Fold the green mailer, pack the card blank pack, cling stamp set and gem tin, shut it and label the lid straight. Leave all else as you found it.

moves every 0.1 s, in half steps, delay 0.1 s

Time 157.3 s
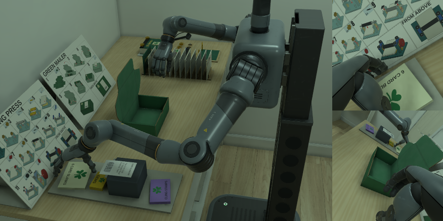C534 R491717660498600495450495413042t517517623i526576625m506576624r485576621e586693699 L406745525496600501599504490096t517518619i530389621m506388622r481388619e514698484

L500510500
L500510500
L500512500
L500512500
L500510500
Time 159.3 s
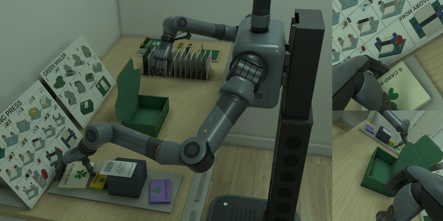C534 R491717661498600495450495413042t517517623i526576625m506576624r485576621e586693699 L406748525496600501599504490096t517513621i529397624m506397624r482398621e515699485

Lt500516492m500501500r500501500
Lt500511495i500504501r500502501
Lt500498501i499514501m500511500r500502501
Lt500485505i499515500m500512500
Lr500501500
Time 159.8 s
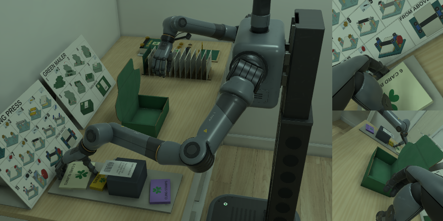C534 R491717661498600495450495413042t517517623i526576625m506576624r485576621e586693699 L406748525496600500599504490096t517521619i528407626m506403624r483401621e515699485

Lt500488503m500504500
Li500507500
L500500500r500501500
L500494500i499508501
L500484500
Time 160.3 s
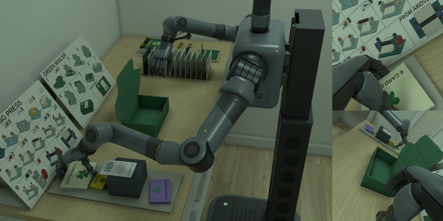C534 R491717661498600495450495413042t517517623i526576625m506576624r485576621e586693699 L406747525497600500599503490095t517518617i528407625m506406624r483402621e515699485

L500464500
L500446500
L500428500t500492502i499508499m500507500
L500416500m500507500r500501500
L507420505t500507499i500498499m500501500
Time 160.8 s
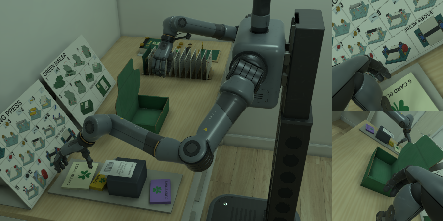C534 R491717660498600495450495413042t517517623i526576625m506576624r485576621e586693699 L406737525496600501599504490077t517507622i527416625m506410624r483403621e514696483

L508452506t500505499i500501500m500504500r500504500
Lt500498500i500505500m500505500
Lt500491501i500505500m500505500r500504500
L500500500i500505500m500505500r500504500
Lt500495500i500505500m500505500r500504500
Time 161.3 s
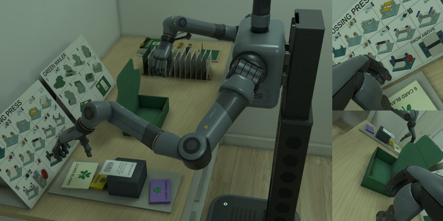C534 R491717660498600495450495413042t517517623i526576625m506576624r485576621e586693699 L407726526496600501599504490066t517503624i526422625m506419625r483407621e513693481

Lt500496500m500505500r500504500
Lt500495500i500505500m500505500r500504500
Lt500495500i500505500m500505500r500504500
Lt500495500i500505500m500505500r500505500
Lt500495500i500505500m500505500r500504500
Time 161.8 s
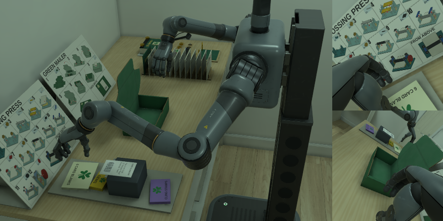C534 R491717660498600495450495413042t517517623i526576625m506576624r485576621e586693699 L408726526496600501599504490051t517496624i526430625m506427625r484414621e513693481

L500500500t500495500i500505500m500505500r500505500
Lt500495500i500505500m500505500r500505500
Lt500494500i500505500m500505500r500505500
Lt500494500i500505500m500505500r500505500
Lt500494500i500505500m500505500r500505500
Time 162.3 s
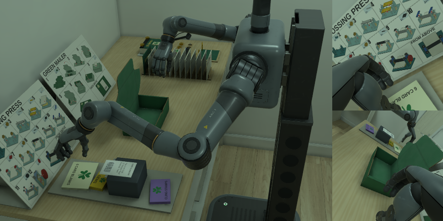C534 R491717661498600495450495413042t517517623i526576625m506576624r485576621e586693699 L407726526496600501599504490035t517488624i525438625m506435625r485421621e513693481

Lt500494500i500505500m500505500r500505500
Lt499494500i500505500m500505500r500505500
Lt499494500i500505500m500505500r501506500
Lt500494500i499505500m500505500r501506500
Lt500493500i500505500m500505500r501506500
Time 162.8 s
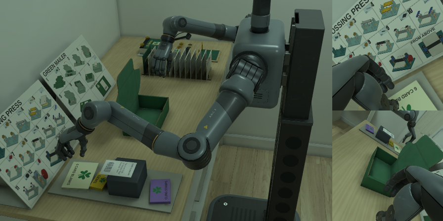C534 R491717661498600495450495413042t517517623i526576625m506576624r485576621e586693699 L407726526496600501599504490020t517480624i524444625m506442625r485429621e513693481

Lt500493500m500505500r501506500
Lt500493500m500504500r501506500
Lt500494500r501506500
Lt500494500i500497500m500496500
L503506503t500501500i501485501m500487500r500497500
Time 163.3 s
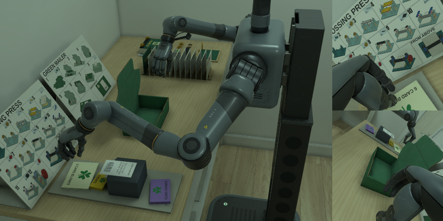C534 R491717661498600495450495413042t517517623i526576625m506576624r485576621e586693699 L407726526496600501599504490004t517469624i524449625m506448625r486439621e513693481

L506516508501502502500t500508500i502482500m500487500r499490500
L507522512t500514500i502482500m500485500r499487500
L509522514500502503500t500517500i502482499m500484500r499485500
L509520514500502503500t500518500i502481500m500483500r498483500
L507522512t500518500i502481500m500481500r498482500
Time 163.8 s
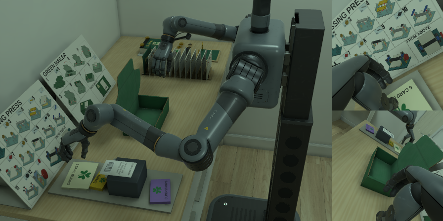C534 R491717660498600495450495413042t517517623i526576625m506576624r485576621e586693699 L409730529495600501599505489036t517480624i526427625m506429625r485426622e514695482

L507522512498502501500t500518500i502482500m500479500r498482500
L507522512498504501500t500518499i501486500m500479500r499485499
L505514509t500517496i502484497m500481498r499485498
L503504503t500514495i501486496m500485497r499485497
L501500502501500502500i501491496m500491497r499489497
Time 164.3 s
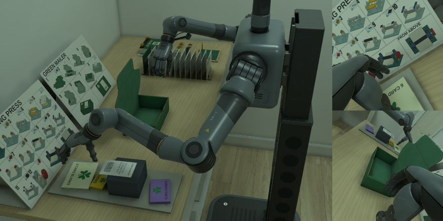C534 R491717661498600495450495413042t517517623i526576625m506576624r485576621e586693699 L411735532494600500599506487096t516510623i529398625m506397625r483399621e516697482

hold
L500500500
Lr500499500
hold
hold
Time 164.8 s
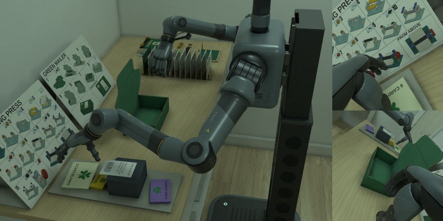C534 R491717660498600495450495413042t517517623i526576625m506576624r485576621e586693699 L411735532493600501599507487096t516517620i530389621m506388622r482388618e516697482

L499520496500498497500
L499540493
L501546494
L500538497
L500522500
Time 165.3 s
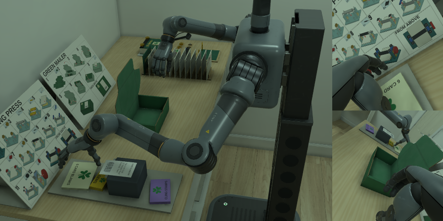C534 R491717660498600495450495413042t517517623i526576625m506576624r485576621e586693699 L411743531495600501599505488096t516518619i530389621m506388622r481388618e517700484

hold
hold
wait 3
L500502500
L500508500
L501510502
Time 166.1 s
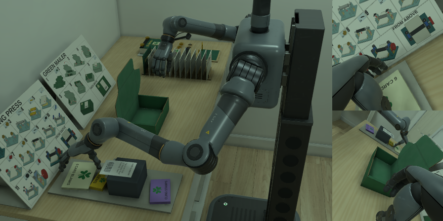C534 R491717661498600495450495413042t517517623i526576625m506576624r485576621e586693699 L411745531494600501599506488096t516518619i530389621m506388622r481388618e517701484

L500510500
L500510500
L500510500
L501508502
L501508502
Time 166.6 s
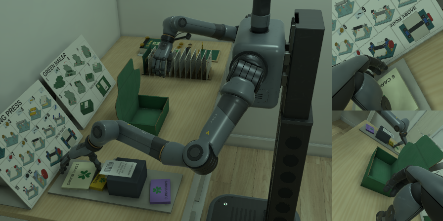C534 R491717660498600495450495413042t517517623i526576625m506576624r485576621e586693699 L411748531494600501599506488096t516518619i530389621m506388622r481388618e517702485

L500510500
L500512500t501500500
L500500500
hold
hold
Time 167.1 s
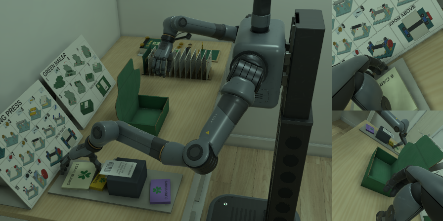C534 R491717661498600495450495413042t517517623i526576625m506576624r485576621e586693699 L411748531495600501599505487096t517518619i530389621m506388622r481388618e517702485

hold
hold
hold
L497500500t500497502i500502502m500503502r500503502
L494500499t500495503i500504503m500505503r501505503
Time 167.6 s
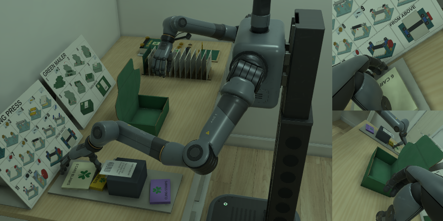C534 R491717660498600495450495413042t517517623i526576625m506576624r485576621e586693699 L410748531495600501599505487096t517518619i530389621m506388622r482388619e517702485

L493500501i499506503m500505502r501505502
L493500501t500492503i499507503m500506501r501506501
Lt500496501m500505500r500505500
Lt500497501m500506500r501506500
Li499506500m500506500r501505500
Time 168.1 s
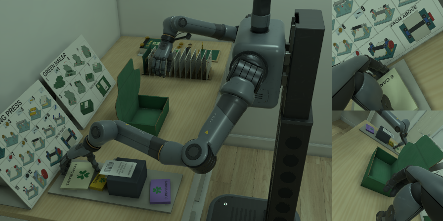C534 R491717661498600495450495413042t517517623i526576625m506576624r485576621e586693699 L409748531495600501599505488096t517516621i529397625m506397624r482398621e516701486

Lt500499500m500506500r501506500
Li500503500m500506500r501506500
Lt500498501i500498500m500501500r501506500
Lt500493503i500503501r500501500
Lt500487504i500507501m500502500r500502500
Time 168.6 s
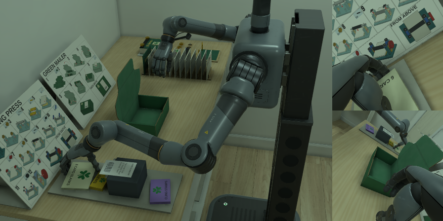C534 R491717661498600495450495413042t517517623i526576625m506576624r485576621e586693699 L409748531495600501599505488096t517517620i528401625m506402624r483404621e516701486

Lt500483504i499509501m500504500
Lt500484504
Lt500484504m500504500r500503501
L499496498
L499492498
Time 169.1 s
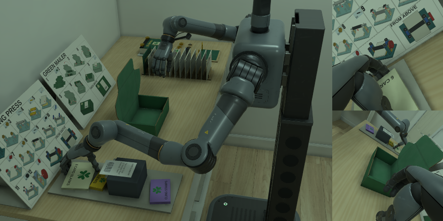C534 R491717661498600495450495413042t517517623i526576625m506576624r485576621e586693699 L409748531495600501599505488096t517515621i528403625m506403624r483404621e516701486

L498490501t500485504r500502500
L500488500
L500482500
L500478500
L500474500
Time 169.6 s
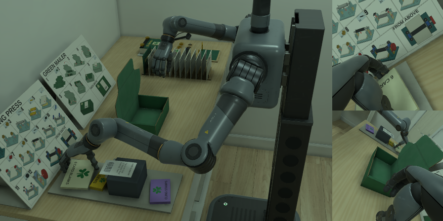C534 R491717660498600495450495413042t517517623i526576625m506576624r485576621e586693699 L409744531494600501599506488095t517514621i528402625m506402624r483404621e516700485

L500474500
L501484502
L500494500
hold
hold
L500484500
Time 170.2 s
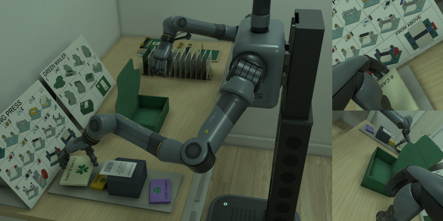C534 R491717660498600495450495413042t517517623i526576625m506576624r485576621e586693699 L409741531494600501599506488095t517514621i528402625m506402624r483404621e515699484

L500466500
L500448500
L501436502
L501430502
L507434505t501487504i500509502m500505501r500503500
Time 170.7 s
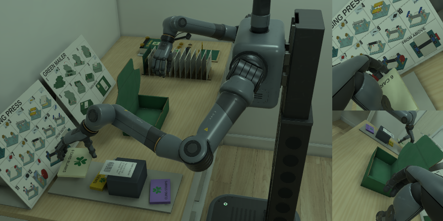C534 R491717660498600495450495413042t517517623i526576625m506576624r485576621e586693699 L409727531494600501599506488095t517514621i528402625m506402624r483404621e513695482

L528456521498502501500
L553484539
L567498549500502500500
L568498550501502502500
L569498549500504503500e525510489
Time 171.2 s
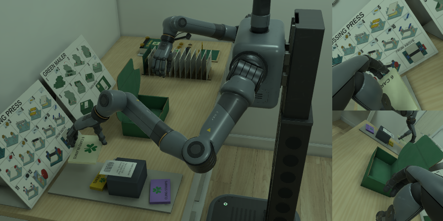C534 R491717661498600495450495413042t517517623i526576625m506576624r485576621e586693699 L422721541493600501599507486096t517514621i528402625m506402625r483406621e518696480

L570500546e522508489
L573500541501502502500
L575500537501502502500
L577498532500504500500r500503500
L577498532500504500500
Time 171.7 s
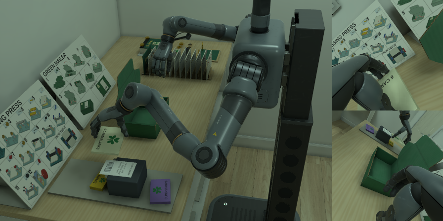C534 R491717660498600495450495413042t517517623i526576625m506576624r485576621e586693699 L442721551490600501598510484096t517514621i528402625m506402625r483407621e525699477

L575500537501502502500
L570500540500502503500
L558500553498504501500
L545500567500504500500
L537500576501504502500
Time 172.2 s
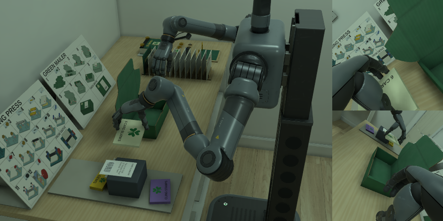C534 R491717660498600495450495413042t517517623i526576625m506576624r485576621e586693699 L458721562488599502598512481096t517514621i528402625m506402625r483409621e528703478

L536500577
L530500577501502502500e461520553
L524502579501504502500
L517504580
L511506582501504502500
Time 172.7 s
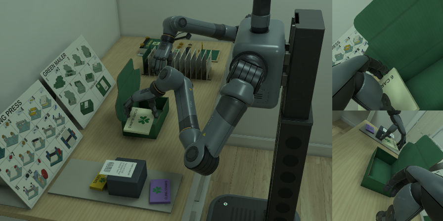C534 R491717660498600495450495413042t517517623i526576625m506576624r485576621e586693699 L466722583487599503597514479096t517514621i528402625m506402625r483409621e519709492

L508506582
L508504582500502503500
L510504583500504503500
L510506583501504502500e474500569
L510506580503504503500e478496568
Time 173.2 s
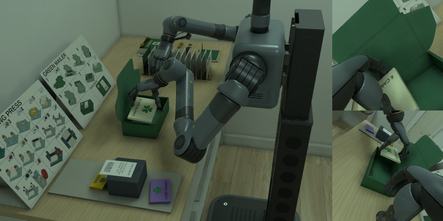C534 R491717661498600495450495413042t517517623i526576625m506576624r485576621e586693699 L469723605485599503596515476096t517514621i528402625m506402625r483409621e511713512

L509504576e483496564
L506502547t501488503
hold
hold
L500498497
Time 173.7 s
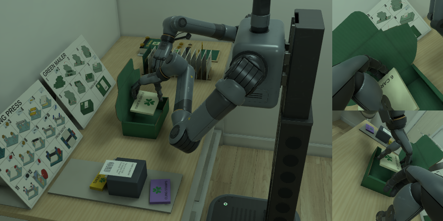C534 R491717661498600495450495413042t517517623i526576625m506576624r485576621e586693699 L470724618484599504595517475096t517514621i528402625m506402625r483409621e507712525

hold
hold
hold
L500500500
hold
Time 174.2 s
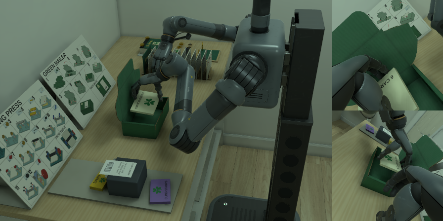C534 R491717661498600495450495413042t517517623i526576625m506576624r485576621e586693699 L470724618484599504595517475096t517514621i528402625m506402625r483409621e507712525

L500500500498500501500
hold
hold
L494516499
L489536499
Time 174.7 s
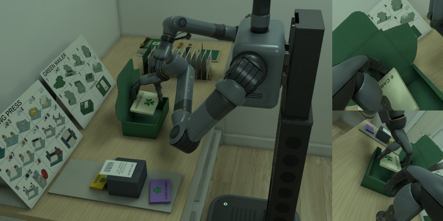C534 R491717661498600495450495413042t517517623i526576625m506576624r485576621e586693699 L470725618483599504595517475096t517514621i528402625m506402625r483409621e507712525

L489546499503500500500
L494546499
L499548498500500500500
L502548499
L500548500
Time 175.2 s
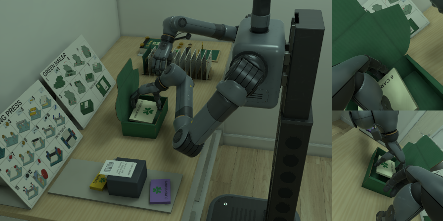C534 R491717661498600495450495413042t517517623i526576625m506576624r485576621e586693699 L468738618483598504595517475095t517514621i528402625m506402625r483409621e511715522

L500544500e506504492
L500528500
hold
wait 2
L502502499
L502506499
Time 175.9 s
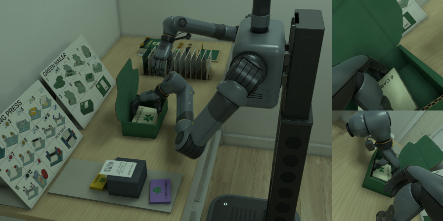C534 R491717661498600495450495413042t517517623i526576625m506576624r485576621e586693699 L468745618483598504595517475095t517514621i528402625m506402625r483409621e512716521

L500508500t500488503i500510501r500499500
L500510500
L500510500
L502510499
L502512499
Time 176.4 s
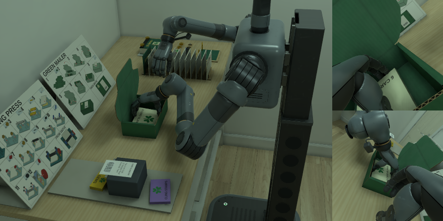C534 R491717661498600495450495413042t517517623i526576625m506576624r485576621e586693699 L468747618483598504595517475095t516514621i528403625m506402625r483409620e512716521

L502512499
L500500500t501482505i499508500m500507500r500503500
L497500500t501483504i500505499m500506499
Lt501486503i500504499m500505499
Lt501490501i500503499m500504499r500503500
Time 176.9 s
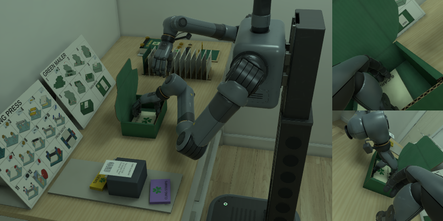C534 R491717660498600495450495413042t517517623i526576625m506576624r485576621e586693699 L469747618484599504595517475073t516502625i527415626m506411625r484411621e513716521

Lt501490500i500504500m500504500
Lt500491500r500503500
Lt500492499i500503500m500503500
Lt500493499i500504499m500504500r500502500
L500500500500500500500t500493499i500504499m500504500r500502500
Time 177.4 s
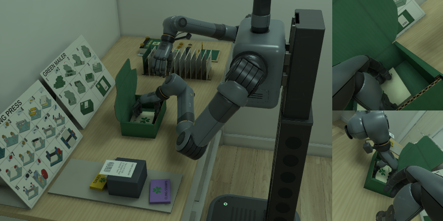C534 R491717661498600495450495413042t517517623i526576625m506576624r485576621e586693699 L468747618484599504595517475057t517491625i527420625m506417624r484414621e513716521

Lt500493499i500505500m500506500r500502500
Lt500492499i499507500m500507500r500502500
Lt500491498i499509499m500509499r500502500
Lt501491498i499508499m500508499r500502500
Lt500498500i500500501m500500501r500498501
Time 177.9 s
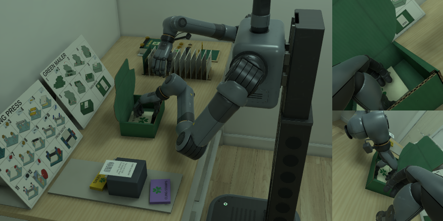C534 R491717661498600495450495413042t517517623i526576625m506576624r485576621e586693699 L469747618484599504595517475039t517483624i526429624m506426624r484417621e513716521

Lt500515502i502482504m500482503r499487502
Lt500525501i503467502m500474503r498482501
Lt500528498i503468498m500472500r498481499
Lt500519497i502481496m500481498
Lr499494499
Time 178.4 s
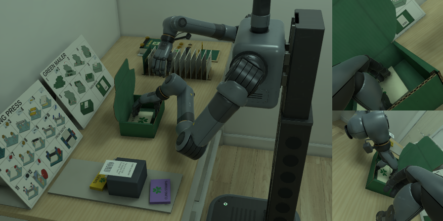C534 R491717661498600495450495413042t517517623i526576625m506576624r485576621e586693699 L468747618484599504595517475091t517507624i529399625m506400626r482397622e513716521

Lt500505498
L500500500t500503499r500499500
hold
Lt501502500
hold
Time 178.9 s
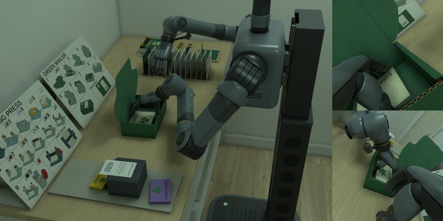C534 R491717661498600495450495413042t517517623i526576625m506576624r485576621e586693699 L468747618484599504595517475096t517513622i529394624m506394625r482393621e513716521

hold
L497480497
L496458495501498502500
L497438497t500499500
L499426498
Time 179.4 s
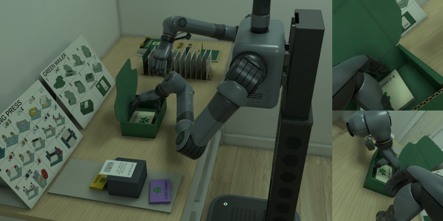C534 R491717661498600495450495413042t517517623i526576625m506576624r485576621e586693699 L468743618484599505595517475096t517514621i529394624m506394625r482393621e512716521

L500422500498500501500e477484514
L502426499e476482515
L502454499
L500482500
hold
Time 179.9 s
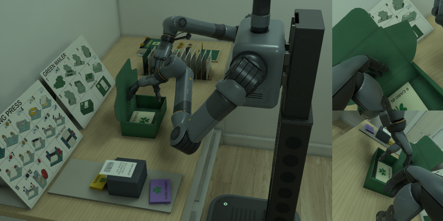C534 R491717661498600495450495413042t517517623i526576625m506576624r485576621e586693699 L468725617483598504595518476096t518513622i529394624m506394625r482393621e508713524

hold
hold
L497494466502512499500t499499501i500501501m500501500r500501500
L495486429500524497500t499504498i500495497m500495497r500495498
L493486401497530497500t500510495i501489494m500489494r499490495
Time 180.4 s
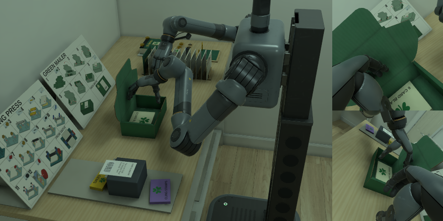C534 R491718661498600495450494413042t517517623i526576625m506576624r485576621e586693699 L467724613484598505594517470096t517513622i529395624m506394625r482394621e508712521

L492492394497532497500t500511495i501489494m500489494r499491495
L492496394499532496500i501493496r499493495e539460369
L491494396499532496500e546444371
L492494397497532497500
L494496396497532497500
